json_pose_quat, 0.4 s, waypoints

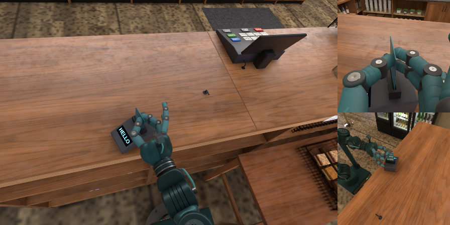R 459 196 145, 97 20 -10, 20 -98 4, 0, tips 0 -8 143, 35 78 145, 12 7 146, -12 6 147, -35 78 145. Camera 212 250 654, 44 -24 -86, -24 -96 15
{"arm": {"position": [0.459, 0.196, 0.145], "rotation": [0.054, -0.738, -0.088, -0.667], "gripper": 0.000, "thumb": [0.000, -0.008, 0.143], "index": [0.035, 0.078, 0.145], "middle": [0.012, 0.007, 0.146], "ring": [-0.012, 0.006, 0.147], "little": [-0.035, 0.078, 0.145]}}

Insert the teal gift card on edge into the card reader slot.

{"arm": {"position": [0.463, 0.200, 0.129], "rotation": [0.034, -0.756, -0.105, -0.645], "thumb": [0.000, 0.005, 0.137], "index": [0.035, 0.079, 0.144], "middle": [0.012, -0.005, 0.140], "ring": [-0.012, -0.007, 0.140], "little": [-0.035, 0.079, 0.145]}}
